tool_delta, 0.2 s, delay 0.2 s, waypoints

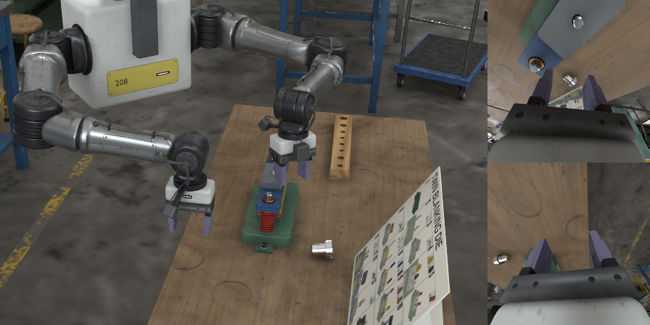R -89 874 1293, 0 100 0, -99 0 15, 64. L 135 844 1464, 3 100 -5, 89 -1 45, 51. Base. Camera 1003, 1 49 87, 100 -3 0

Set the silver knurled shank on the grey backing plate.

R500501499500500501500 L416506555490490407500 B500500500
